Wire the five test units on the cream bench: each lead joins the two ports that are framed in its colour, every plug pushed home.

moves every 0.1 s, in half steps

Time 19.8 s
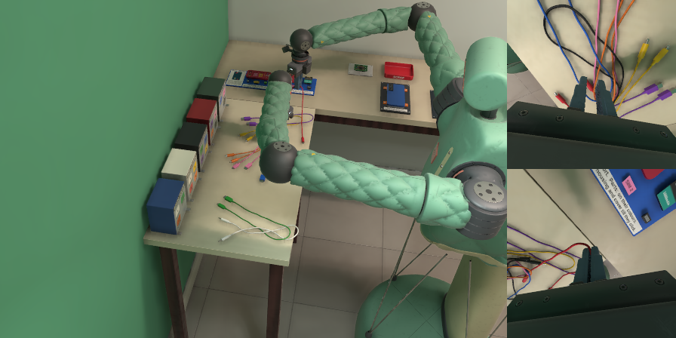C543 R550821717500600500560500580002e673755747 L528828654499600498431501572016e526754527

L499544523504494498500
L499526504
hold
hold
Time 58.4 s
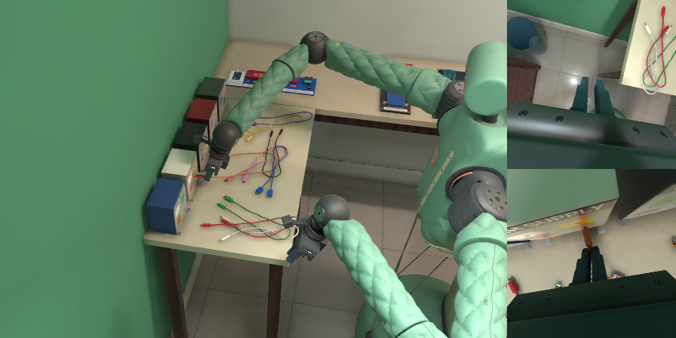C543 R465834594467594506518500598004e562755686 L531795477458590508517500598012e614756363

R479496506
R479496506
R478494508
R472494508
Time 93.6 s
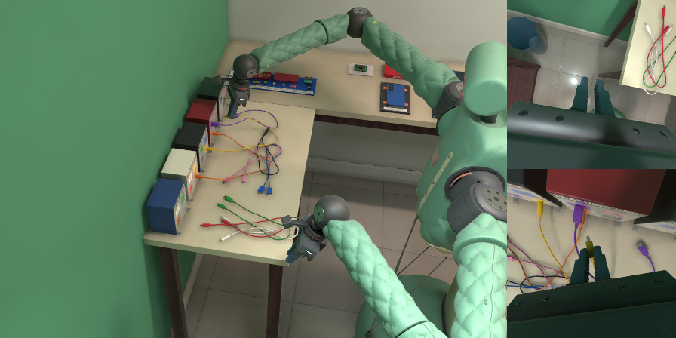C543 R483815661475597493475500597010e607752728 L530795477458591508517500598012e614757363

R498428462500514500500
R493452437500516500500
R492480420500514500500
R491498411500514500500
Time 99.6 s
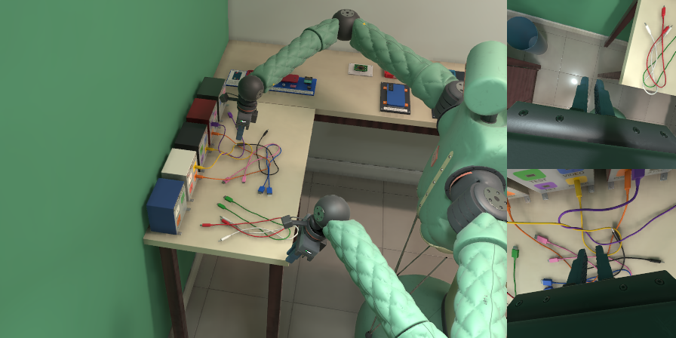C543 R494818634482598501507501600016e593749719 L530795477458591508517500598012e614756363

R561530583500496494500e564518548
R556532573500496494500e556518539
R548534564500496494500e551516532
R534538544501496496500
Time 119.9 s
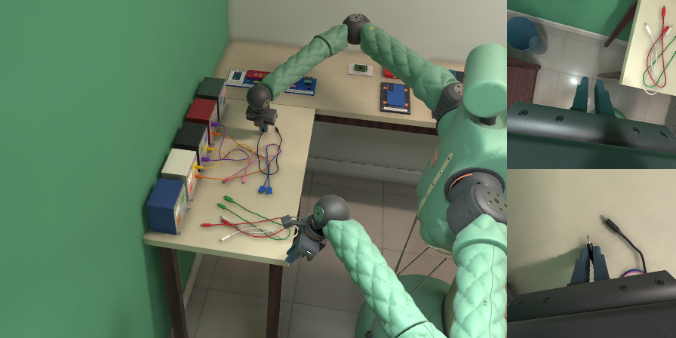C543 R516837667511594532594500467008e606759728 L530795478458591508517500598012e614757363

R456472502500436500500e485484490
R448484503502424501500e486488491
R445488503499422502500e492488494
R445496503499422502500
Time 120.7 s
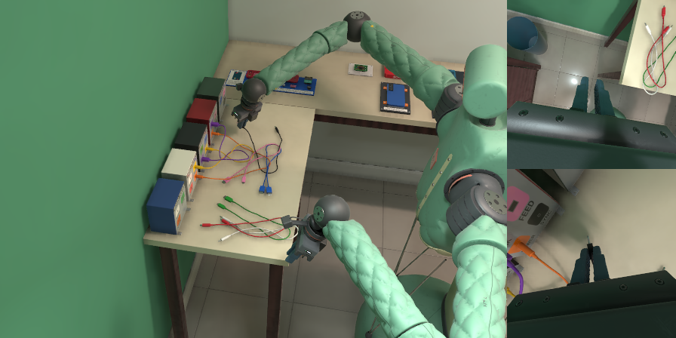C543 R492833668476594523569500572008e606756727 L530795477458591508517500598012e614758363

R446496502499424502500
R448494503502428501500
R454496505502434501500
R459496505500452500500
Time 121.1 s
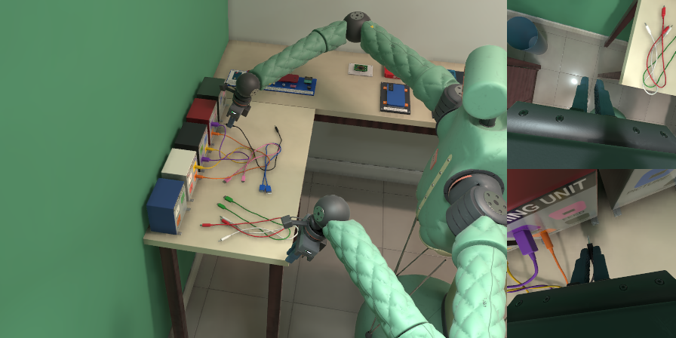C543 R481833669468594509526499597008e606756727 L530795477458591508517500598012e614758363

R468496504499472502500
R483496501499488502500
hold
hold
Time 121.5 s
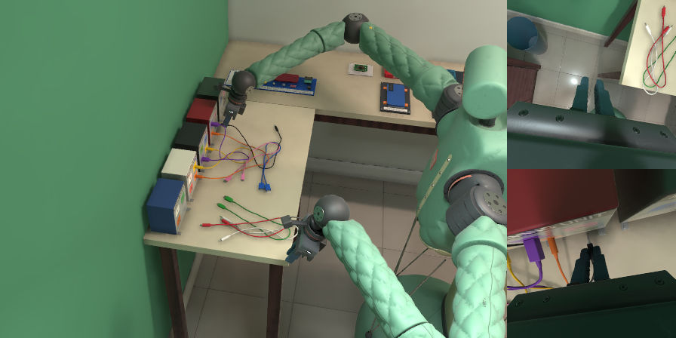C543 R477833669467594506518500598008e605757727 L530795477458591508517500598012e614758363

hold
R502498501
R497498503
R493498502
R490498502502500501500
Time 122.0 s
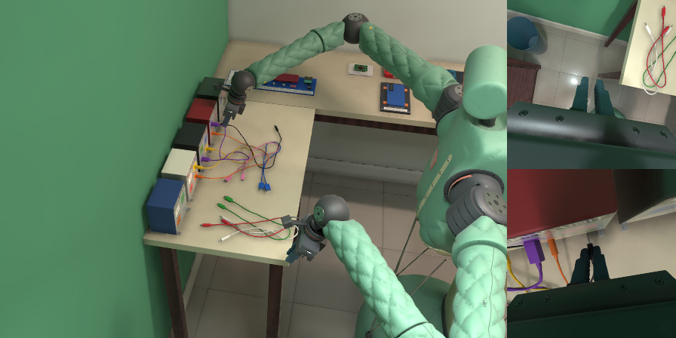C543 R477833669467594506518500598008e604757726 L530795477458591508517500598012e614758363

R490498502
R490498502
R490496502
R489498504
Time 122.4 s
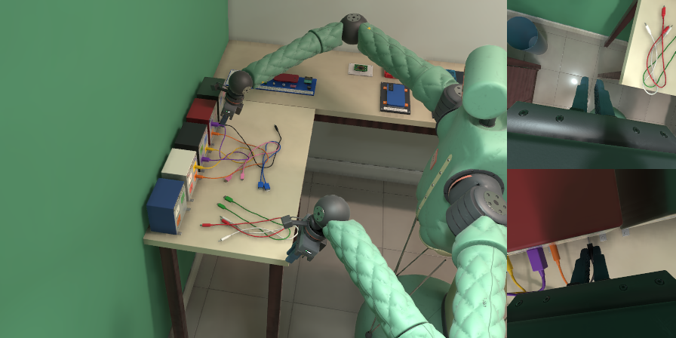C543 R474833669466594507518500598008e602757725 L530795477458591508517500598012e614758363

R489498504
R488498505
R485498506
R482498506
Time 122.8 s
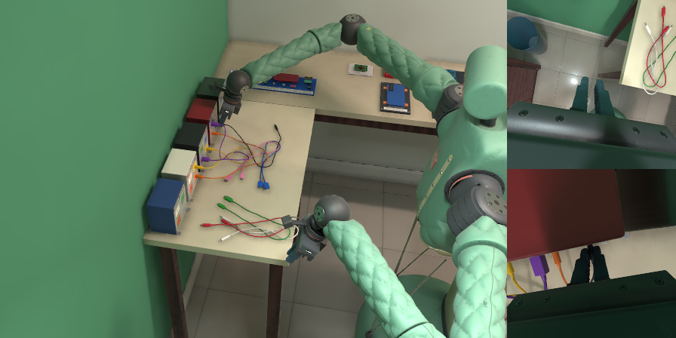C543 R473833670467594506518500598008e601758724 L531795477458590508517500598012e614758364

R481498507500500503500
R482498506
R478498508
R502498501500500503500
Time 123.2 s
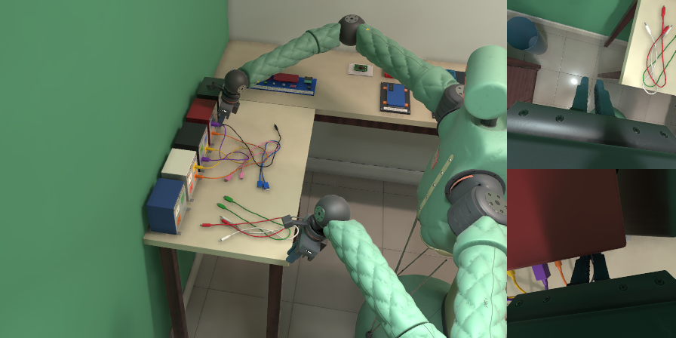C543 R471833670469595506517500598008e599758723 L531795477458590508518500598012e614758364

hold
hold
hold
hold
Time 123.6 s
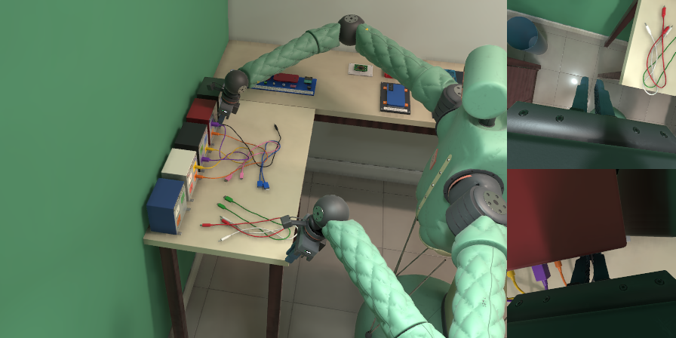C543 R471833670468594506518499598008e600758724 L530795478458591507517500598012e614758363

hold
R502496501500500503500
hold
R504496501500500503500
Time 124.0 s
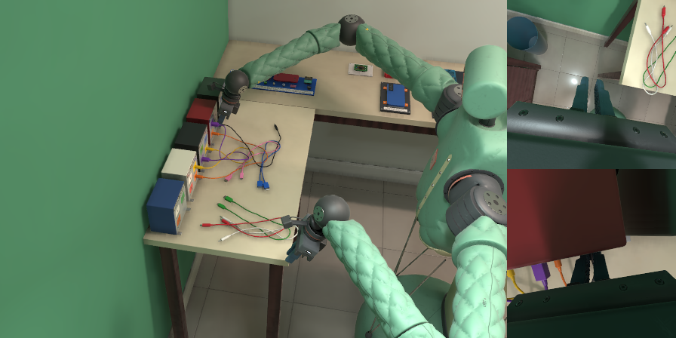C543 R471833670467594506518499598008e600758724 L530795477458591508517500598012e614758363

hold
hold
R503496500500500500515
hold
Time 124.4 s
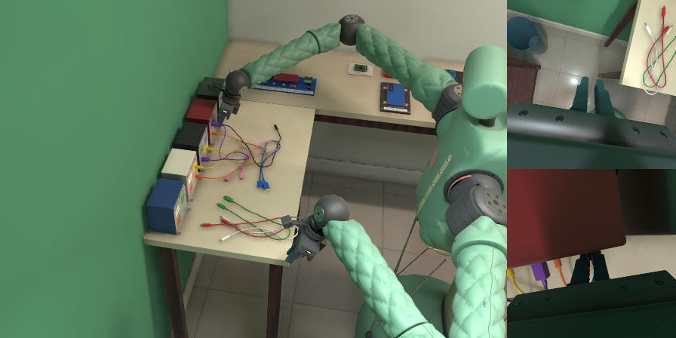C543 R471833670466594506518500598008e601758724 L530795477458591508517500598012e614758363

hold
hold
R503496503
R504482501
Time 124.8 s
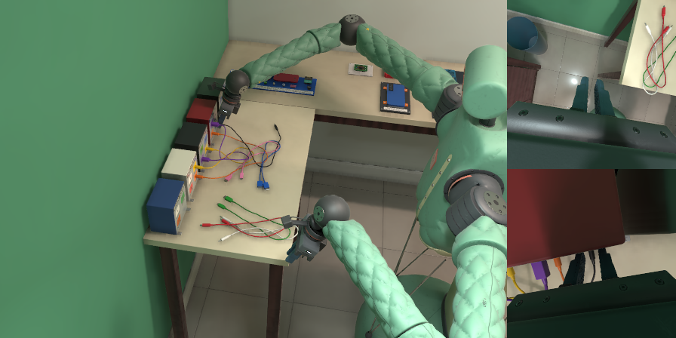C543 R472832670467594507518499598023e601758724 L530795477458591508517500598012e614758363

R512464502
R530452507
R554448517
R576450525
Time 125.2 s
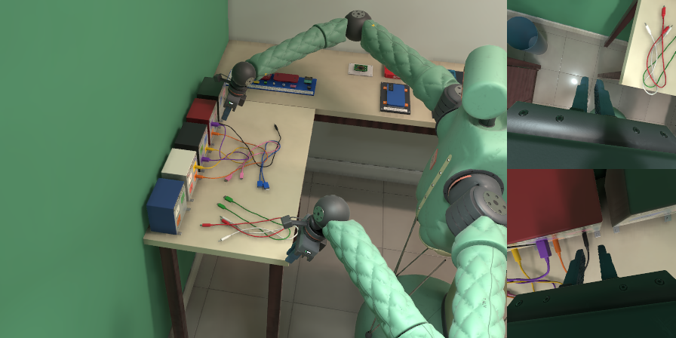C543 R477824671466594507518499598023e607755728 L530795477458591508518500598012e614758363

R589456531e568490537
R594460532e574494536
R594460532e580494536
R595462530498500499500e584498534
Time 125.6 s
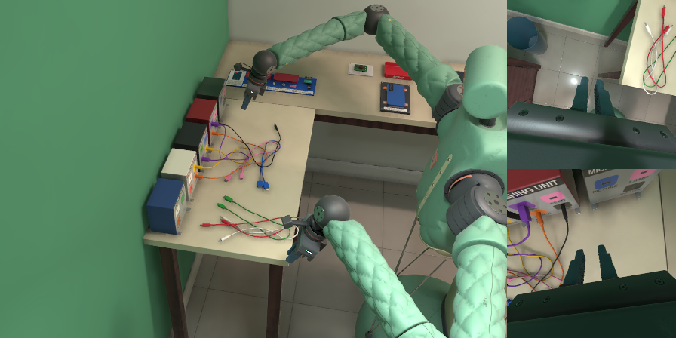C543 R496816677466594507518499598023e624753736 L531795478458591508517500598012e614758363

R593458529
R595460530
R594460532
R592460530
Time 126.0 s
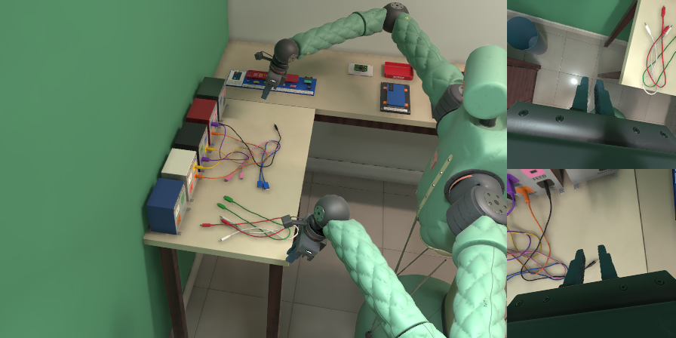C543 R517807684466594506518500598023e644754743 L531795478458590508517500598012e614758363

R592460530
R593462529
R591462529500500500500
R585462527
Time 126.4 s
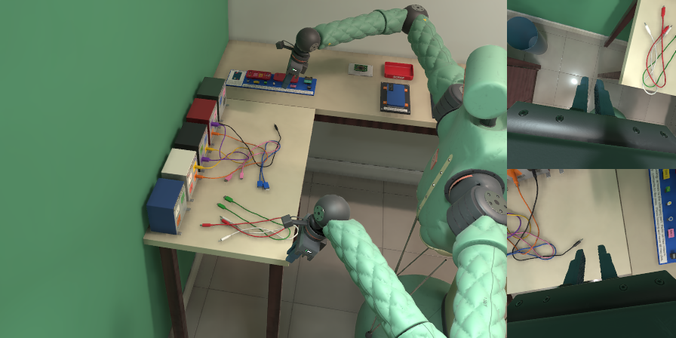C543 R537799691466594506518500598023e664758746 L531795478458591508517500598012e614758364

R579466524
R563472519
R545480515
R523488506
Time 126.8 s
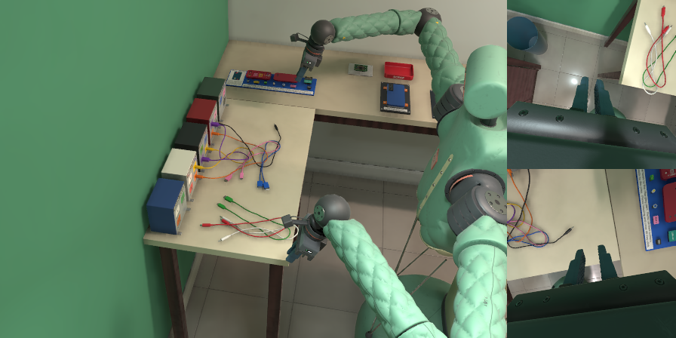C543 R548795694466594506517500598023e678762747 L531795478458591507517500598012e614758364

hold
hold
hold
R504496498
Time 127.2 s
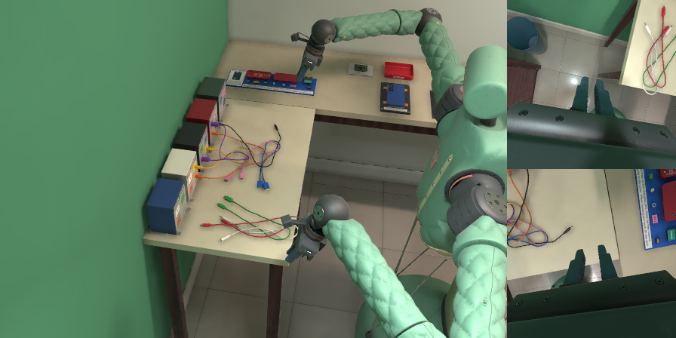C543 R548794695466594506518500598023e679762747 L530795478458591507517500598012e613758364

hold
R505494497
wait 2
R501498498
hold
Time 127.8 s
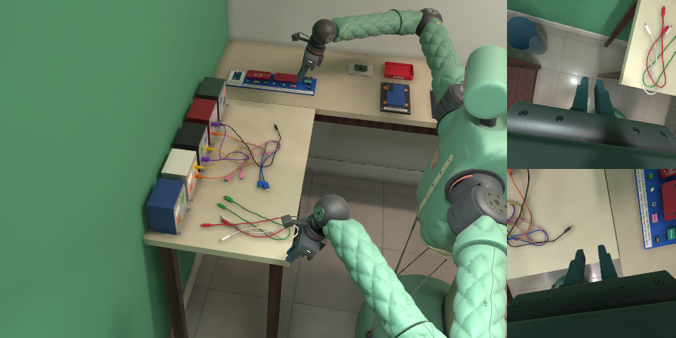C543 R549794694466594506518500598023e679762747 L530795478458591507517500598012e614758364

B500497500
B502487500
B505473500
B507461500
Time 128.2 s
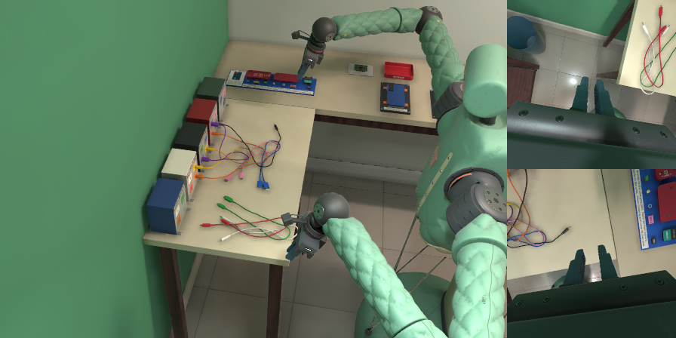C543 R549793696466594507518499598023e679762753 L531795480458590508517499598012e613758369

B508452500
B509447499
B509446499
B508450500
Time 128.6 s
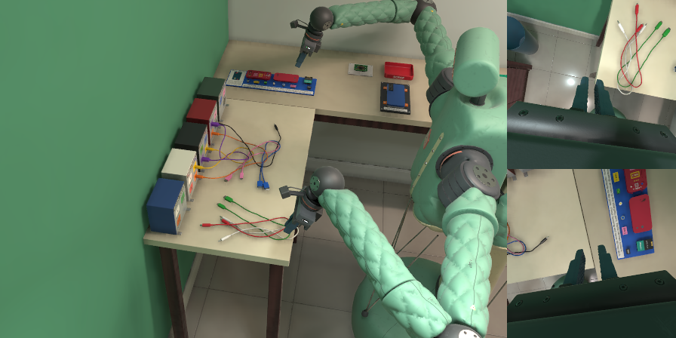C543 R549794719466594506518500598023e679762774 L530795503458591507518500598012e613758391

B507458500
B505471500
B502484500
hold
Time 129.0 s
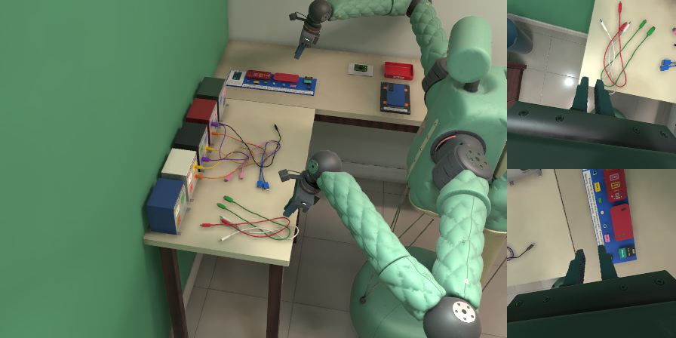C543 R548794735466594506518500598023e678762787 L530794518458591507518500598012e614759404

hold
hold
hold
hold
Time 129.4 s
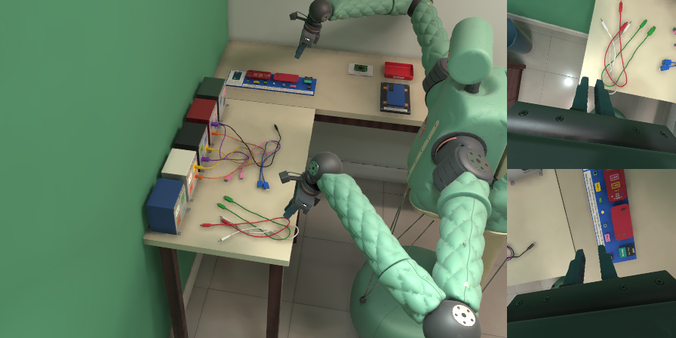C543 R549794734466594506518500598023e679762787 L530795518458591508518500598012e613758404

hold
hold
hold
L492508522501486498514
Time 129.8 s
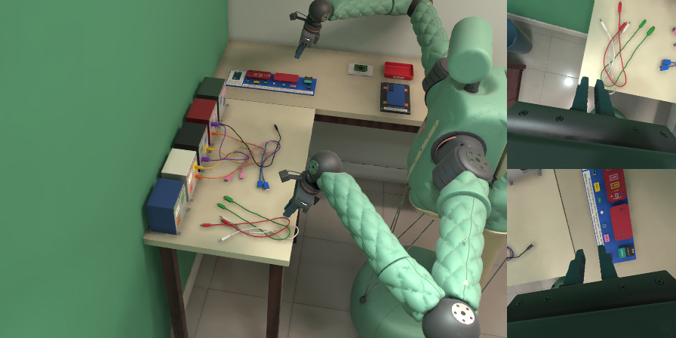C543 R549794735466594506518500598023e679762787 L530795518458591507518500598012e613758404

L482520550500472497500
L470530576498460496500
L465534588500452494500
L464536595501448496500e344450602
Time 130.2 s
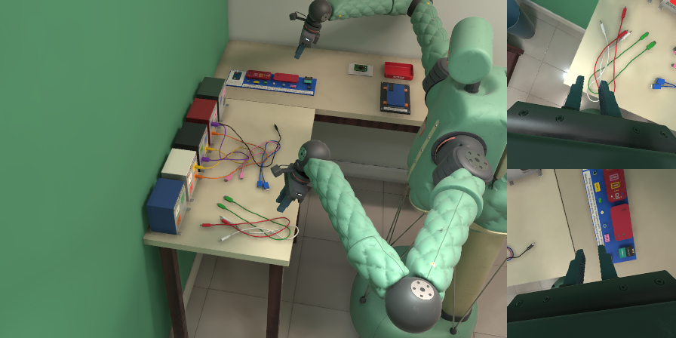C543 R548794735466594506518500598023e678762787 L524801532461592496491500600026e589750416

L466536594501448496500e353458609
L467536592503450497500e365468614
L467536592504450495500e377480619
R503496497 L464538593504448495500
